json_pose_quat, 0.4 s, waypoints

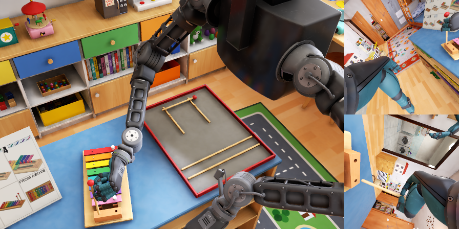R 619 -4 181, 96 -8 -28, 10 99 6, 0, tips 18 36 106, 19 54 108, 7 45 63, -10 43 56. L 429 319 239, 0 0 -100, -100 0 0, 96, tips 15 12 123, 21 -106 124, 4 -106 125, -13 -107 122. Camera 716 664 1171, -36 -61 -71, -86 50 1
{"right": {"position": [0.619, -0.004, 0.181], "rotation": [0.599, 0.059, 0.798, -0.005], "gripper": 0.000, "thumb": [0.018, 0.036, 0.106], "index": [0.019, 0.054, 0.108], "middle": [0.007, 0.045, 0.063], "ring": [-0.010, 0.043, 0.056]}, "left": {"position": [0.429, 0.319, 0.239], "rotation": [0.000, -0.707, 0.707, 0.000], "gripper": 0.096, "thumb": [0.015, 0.012, 0.123], "index": [0.021, -0.106, 0.124], "middle": [0.004, -0.106, 0.125], "ring": [-0.013, -0.107, 0.122]}}

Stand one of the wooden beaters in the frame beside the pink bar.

{"right": {"position": [0.619, -0.004, 0.178], "rotation": [0.600, 0.049, 0.798, -0.020], "thumb": [0.019, 0.041, 0.103], "index": [0.020, 0.048, 0.105], "ring": [-0.010, 0.042, 0.056]}}
